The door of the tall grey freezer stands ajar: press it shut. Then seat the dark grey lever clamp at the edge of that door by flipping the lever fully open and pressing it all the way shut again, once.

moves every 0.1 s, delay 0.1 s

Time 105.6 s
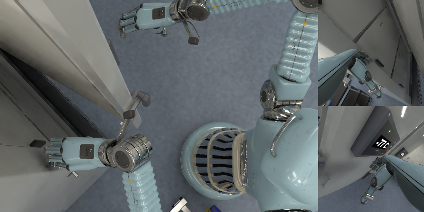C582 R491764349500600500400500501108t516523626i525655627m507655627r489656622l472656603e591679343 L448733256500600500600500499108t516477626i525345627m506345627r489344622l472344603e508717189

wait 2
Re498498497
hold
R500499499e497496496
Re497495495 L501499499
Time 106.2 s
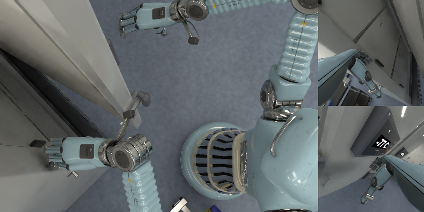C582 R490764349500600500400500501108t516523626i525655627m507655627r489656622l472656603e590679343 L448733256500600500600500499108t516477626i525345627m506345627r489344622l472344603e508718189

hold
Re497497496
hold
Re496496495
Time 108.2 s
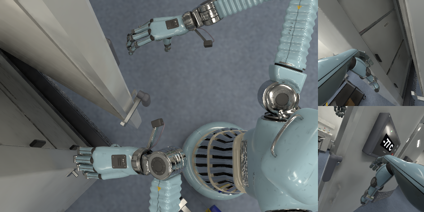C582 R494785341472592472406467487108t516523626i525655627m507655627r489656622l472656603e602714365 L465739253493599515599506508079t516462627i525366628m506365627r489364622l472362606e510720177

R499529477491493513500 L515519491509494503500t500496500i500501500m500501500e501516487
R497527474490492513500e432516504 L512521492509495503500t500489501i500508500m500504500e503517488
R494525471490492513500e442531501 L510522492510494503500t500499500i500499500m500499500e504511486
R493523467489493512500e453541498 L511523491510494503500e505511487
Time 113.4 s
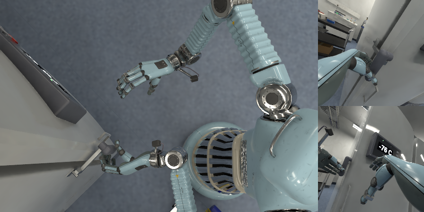C582 R483804307452565441429432483108t516523626i525655627m507655627r489656622l472656603e557738364 L460807256443541571575489566041t516443628i525386627m507386627r489387623l472388606e536795179

L508498507511500490500t501485498
L505498504509501491500t501486498i499512498m500509498r500504499l500501500
L502497501508502492500
L498497496508502493500
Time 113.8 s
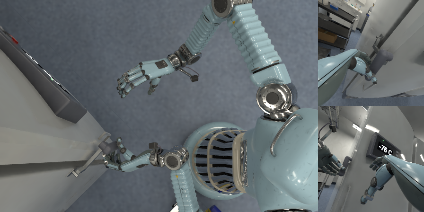C582 R483804308452565441429432484108t516523626i525655627m507655627r489656622l472656603e557738364 L462806259448539576571470563037t515440628i525387627m507386627r489386622l472388606e539798182

L495497493508503493500
R500499499 L493496491508503493500
L493495490509502493500
R499500498 L493494490509502493500t506482498i499509499m499508499r500504500
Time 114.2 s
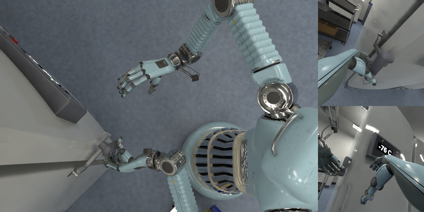C582 R483804308452565441429432484108t516523626i525655627m507655627r489656622l472656603e558738364 L462806259454536581569458558040t512444628i525389626m507386627r489385622l472389606e539798180

L495493491510502492500t506481498i499509499m499507499r500503500
L497491493512501489500e496494491
L500489496515501487500r499503500
L505490502515503486500
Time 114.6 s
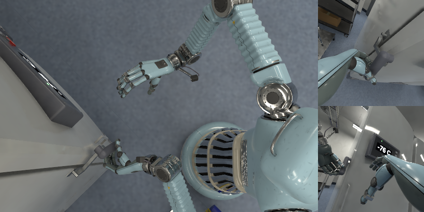C582 R483804307452565441429432483108t516523626i525655627m507655627r489656622l472656603e557738364 L461804257456531585562443553037t515440628i525386627m507385627r489384622l472389606e539797179

L508490507514503486500t500487498i499514497m500510498r500504500
R503499501 L508490507514502487500
R501499499 L506490506515502487500
L505490505515501487500
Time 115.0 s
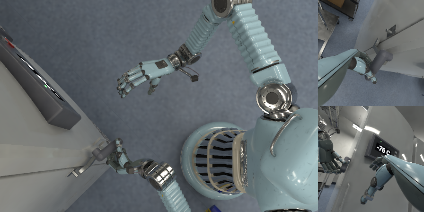C582 R483804307452565441429432484108t516523626i525655627m507655627r489656622l472656603e557738364 L464800259463521590549422538038t515439627i525386627m507385627r489384622l472389606e538797180

L505489505514501488500
L505488504514502489500t499487498e498499501
L503489503514501489500e498499501
L502490502512500491500
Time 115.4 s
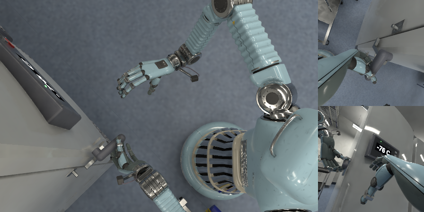C582 R483804308452565441429432483108t516523626i525655627m507655627r489656622l472656603e557738364 L466796262467510594533408521038t515439627i525386627m507385627r489384622l472389606e537796182

L502491502510501493500
L502492501509501494500t498487498
L502492501508500496500
Lt499488499r500504499
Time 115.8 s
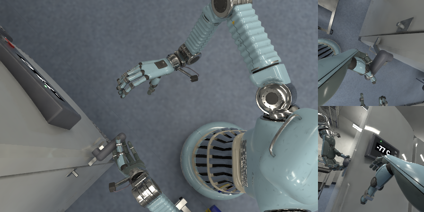C582 R483804308452565441428432483108t516523626i525655627m507655627r489656622l472656603e557738364 L466794262467503595520403510038t512439627i525385627m507383627r489382622l472389606e536796183

Lt505487499i499514498m499511499r500503500
L502493501503501501500
L502493501
hold
hold
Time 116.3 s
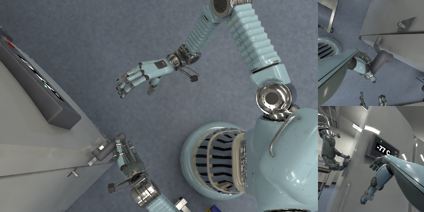C582 R483804308452565441429432483108t516523626i525655627m507655627r489656622l472656603e557738364 L466793262467503595519402510037t514437627i525384627m507382627r489380622l472389606e536796184

Lr500503500
R503499500
R504498500
hold
R502499499
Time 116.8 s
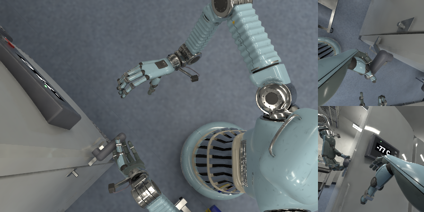C582 R483804308452565441429432483108t516523626i525655627m507655627r489656622l472656603e558738364 L466793262467503595520402509037t514436627i526383627m507381627r489380622l472389606e536796183

hold
hold
L501498501498500505500
L501502501494500510500
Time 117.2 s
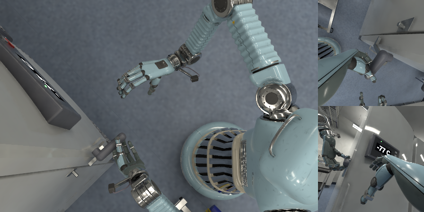C582 R483804307452565441429432483108t516523626i525655627m507655627r489656622l472656603e558738364 L466793262467503594521403510037t514436627i525383627m507381627r489380622l472389606e536796184

L499506499491500512500
L497510498489500513500
L495514496487500514500t499489498m500509498r500503500
L494516494486500514500
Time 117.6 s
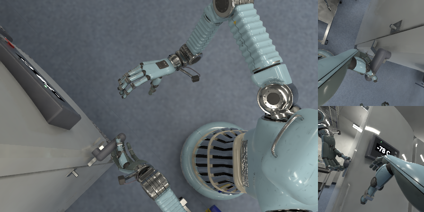C582 R484804307452565441429432483108t516523626i525655627m507655627r489656622l472656603e558738364 L466795262466511593538411525035t518436628i525384627m506385628r489383622l472389606e536796182

L493515493486500514500
L492514493487499514500t497489498i499514498r500503500e504501492
L492514492487499515500e503500492
L491513491486499515500
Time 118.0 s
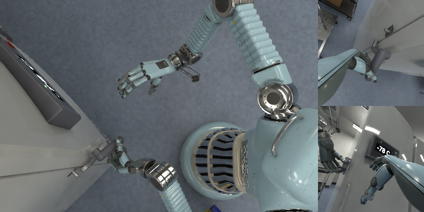C582 R484804307452565441429432483108t516523626i525655627m507655627r489656622l472656603e558738364 L464799260463523590555427541035t517437628i524385627m506386628r489386622l472389606e537796180

L491512491486500515500
L490511490486500514500
L489510490486499514500
L489509489486499515500t497488498r500502500
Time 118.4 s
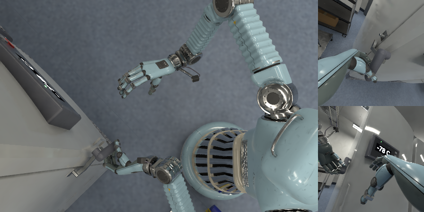C582 R484804307452565441429432483108t516523626i525655627m507655627r489656622l472656603e558738364 L461803257457533584568449554036t516438628i524385627m506386628r489387622l472389606e538796178

L489508489486500515500e502498492
L489507489486500515500e500497492
L489506488486500515500
L489505488487500514500
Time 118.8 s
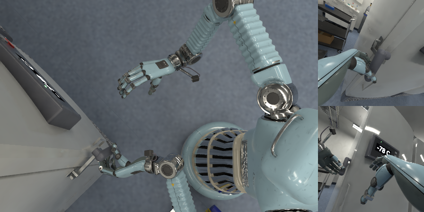C582 R484804307452565441429432483108t516523626i525655627m507655627r489656622l472656603e558738364 L458805254449539577575477562036t515438628i524385627m506386627r489387622l472389606e538796176

L490504490489500511500
L492503491491501509500
L493502491492501508500
L493502492492500508500
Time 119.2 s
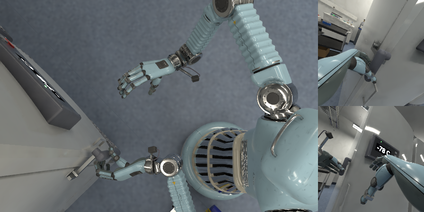C582 R484804307452565441429432483108t516523626i525655627m507655627r489656622l472656603e558738364 L455806251443542571577497564036t514438628i524385627m506386627r489387623l472389606e539796175

L493501492493500507500
L494501493495501505500e497495495
L495502493497501503500t499487498i500512498m501505499r500502500
L495502493498500502500
